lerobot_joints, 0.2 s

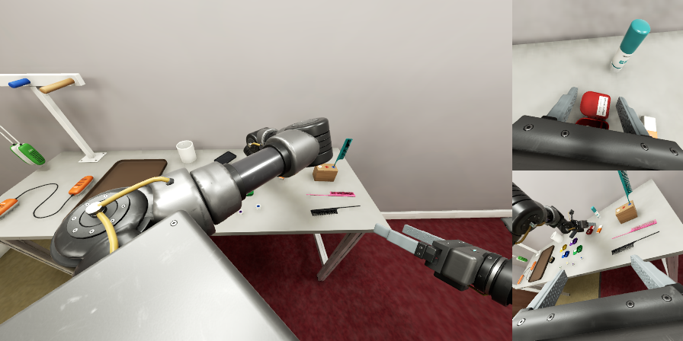R joints 64 39 -52 133 -56 -15 -56, 464 -35 225, 30 84 -45, 77 -49 -41, 110. L joints 91 -12 118 96 40 -39 35, 637 485 24, 64 22 -73, 33 -94 0, 67. Torso joints 655. Camera 111 58 578, 53 51 -67, 69 -72 0
{"right_j1.pos": 64.4, "right_j2.pos": 39.4, "right_j3.pos": -52.2, "right_j4.pos": 132.9, "right_j5.pos": -55.6, "right_j6.pos": -15.2, "right_j7.pos": -55.7, "right_grip.pos": 100, "left_j1.pos": 91.4, "left_j2.pos": -12.1, "left_j3.pos": 117.6, "left_j4.pos": 95.5, "left_j5.pos": 40.0, "left_j6.pos": -38.7, "left_j7.pos": 34.7, "left_grip.pos": 61, "t1.pos": 655.4}

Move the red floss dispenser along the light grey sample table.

{"right_j1.pos": 64.4, "right_j2.pos": 39.4, "right_j3.pos": -52.2, "right_j4.pos": 132.9, "right_j5.pos": -55.6, "right_j6.pos": -15.2, "right_j7.pos": -55.7, "right_grip.pos": 100, "left_j1.pos": 90.4, "left_j2.pos": -12.1, "left_j3.pos": 118.0, "left_j4.pos": 94.9, "left_j5.pos": 38.8, "left_j6.pos": -39.1, "left_j7.pos": 35.3, "left_grip.pos": 55, "t1.pos": 655.4}
